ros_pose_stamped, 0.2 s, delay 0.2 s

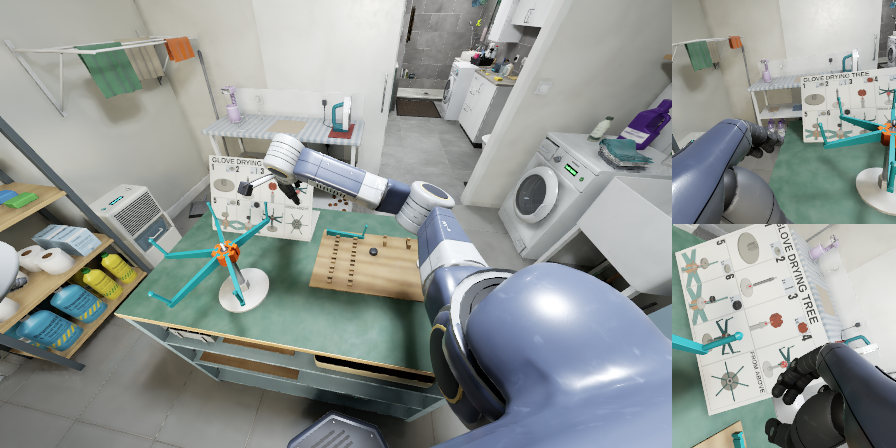R 634 -202 1128, 6 -29 -96, 100 1 6, 21, tips 15 29 124, 23 64 126, 6 65 126, -10 40 66, -21 39 60. L 515 350 1168, 15 -58 -80, -92 21 -32, 96, tips 15 12 123, 21 -106 124, 4 -106 125, -13 -107 122, -28 -104 102. Base. Camera 106 -41 1531, 63 -36 -69, -50 -87 0
right_pose: {position: {x: 0.6344, y: -0.2022, z: 1.1281}, orientation: {x: 0.700, y: 0.699, z: -0.083, w: 0.123}}
right_gripper: {position: 0.0208}
right_thumb: {thumb_x: 0.0150, thumb_y: 0.0288, thumb_z: 0.1242}
right_index: {index_x: 0.0232, index_y: 0.0645, index_z: 0.1256}
right_middle: {middle_x: 0.0063, middle_y: 0.0647, middle_z: 0.1255}
right_ring: {ring_x: -0.0096, ring_y: 0.0403, ring_z: 0.0664}
right_little: {little_x: -0.0211, little_y: 0.0391, little_z: 0.0596}
left_pose: {position: {x: 0.5153, y: 0.3502, z: 1.1682}, orientation: {x: 0.554, y: -0.770, z: 0.294, w: 0.116}}
left_gripper: {position: 0.0960}
left_thumb: {thumb_x: 0.0150, thumb_y: 0.0121, thumb_z: 0.1231}
left_index: {index_x: 0.0211, index_y: -0.1057, index_z: 0.1242}
left_middle: {middle_x: 0.0040, middle_y: -0.1062, middle_z: 0.1253}
left_ring: {ring_x: -0.0125, ring_y: -0.1069, ring_z: 0.1216}
left_little: {little_x: -0.0281, little_y: -0.1044, little_z: 0.1022}
base: {forward: 0.0000, left: 0.0000, turn_left: 0.000}

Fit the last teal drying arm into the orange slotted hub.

right_pose: {position: {x: 0.6307, y: -0.2864, z: 1.0641}, orientation: {x: 0.801, y: 0.583, z: -0.094, w: 0.101}}
right_thumb: {thumb_x: 0.0151, thumb_y: 0.0288, thumb_z: 0.1242}
right_index: {index_x: 0.0232, index_y: 0.0644, index_z: 0.1256}
right_ring: {ring_x: -0.0096, ring_y: 0.0404, ring_z: 0.0665}
right_little: {little_x: -0.0209, little_y: 0.0390, little_z: 0.0596}
left_pose: {position: {x: 0.5153, y: 0.3500, z: 1.1686}, orientation: {x: 0.554, y: -0.770, z: 0.294, w: 0.116}}
base: {forward: 0.0001, left: 0.0001, turn_left: 0.000}
